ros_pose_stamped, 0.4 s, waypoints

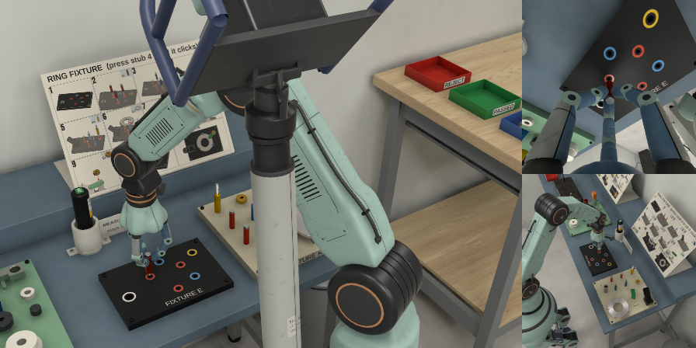R 430 204 55, 0 1 -100, -97 -23 0, 7, tips 0 -10 146, 10 6 146, -11 6 146. Base. Camera -555 562 978, 69 -45 -57, -53 -85 2
pose: {position: {x: 0.4302, y: 0.2039, z: 0.0553}, orientation: {x: -0.784, y: 0.621, z: 0.001, w: 0.002}}
gripper: {position: 0.0070}
thumb: {thumb_x: 0.0000, thumb_y: -0.0099, thumb_z: 0.1459}
index: {index_x: 0.0105, index_y: 0.0062, index_z: 0.1459}
middle: {middle_x: -0.0109, middle_y: 0.0060, middle_z: 0.1457}
base: {forward: 0.0000, left: 0.0000, turn_left: 0.000}

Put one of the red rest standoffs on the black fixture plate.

pose: {position: {x: 0.4318, y: 0.2027, z: 0.0524}, orientation: {x: -0.784, y: 0.621, z: 0.003, w: -0.007}}
gripper: {position: 0.0000}
thumb: {thumb_x: 0.0000, thumb_y: 0.0038, thumb_z: 0.1382}
index: {index_x: -0.0085, index_y: -0.0048, index_z: 0.1329}
middle: {middle_x: 0.0081, middle_y: -0.0030, middle_z: 0.1337}
base: {forward: 0.0000, left: -0.0001, turn_left: 0.000}
